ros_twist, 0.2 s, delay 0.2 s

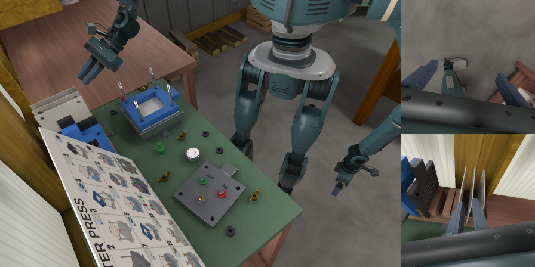R 447 -521 1052, 79 -36 -50, -23 -93 30, 16. L 97 327 495, -1 -1 -100, 99 -17 -1, 110. Camera 853 134 1533, -55 -35 -75, -46 88 -7

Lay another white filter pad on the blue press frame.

right_twist: {linear: {x: 0.089, y: -0.015, z: -0.019}, angular: {x: 0.54, y: 0.13, z: -0.36}}
right_gripper: {position: 0.016}
left_twist: {linear: {x: 0.000, y: 0.000, z: 0.000}, angular: {x: 0.00, y: 0.00, z: 0.00}}
left_gripper: {position: 0.110}
